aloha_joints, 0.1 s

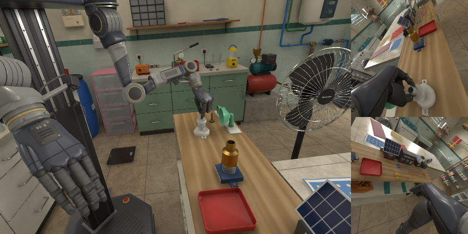R joints 67 46 -84 116 28 -82 35, 465 -220 243, 0 0 -100, 100 0 0, 96, tips 15 -12 123, 21 106 124, 4 106 125, -13 107 122, -28 104 102. L joints 6 20 55 86 19 -92 -79, 408 411 105, -1 1 -100, -93 36 2, 4, tips 6 -31 125, 24 -56 126, 7 -44 69, -10 -42 62, -22 -40 56. Torso joints 737. Base. Camera 774 -319 501, -53 73 -44, 83 56 -7
[0.111, 0.353, 0.954, 1.509, 0.338, -1.608, -1.382, 0.04, 0.006, -0.031, 0.125, 0.024, -0.056, 0.126, 0.007, -0.044, 0.069, -0.010, -0.042, 0.062, -0.022, -0.040, 0.056, 1.176, 0.796, -1.461, 2.023, 0.492, -1.430, 0.614, 1.00, 0.015, -0.012, 0.123, 0.021, 0.106, 0.124, 0.004, 0.106, 0.125, -0.013, 0.107, 0.122, -0.028, 0.104, 0.102, 0.737, 0.000, 0.000, 0.000]

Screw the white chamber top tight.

[0.111, 0.352, 0.953, 1.509, 0.337, -1.607, -1.383, 0.05, 0.001, -0.031, 0.125, 0.030, -0.056, 0.125, 0.007, -0.044, 0.069, -0.010, -0.042, 0.062, -0.021, -0.040, 0.055, 1.178, 0.796, -1.462, 2.024, 0.492, -1.430, 0.614, 1.00, 0.015, -0.012, 0.123, 0.021, 0.106, 0.124, 0.004, 0.106, 0.125, -0.013, 0.107, 0.122, -0.028, 0.104, 0.102, 0.737, 0.000, 0.000, 0.000]
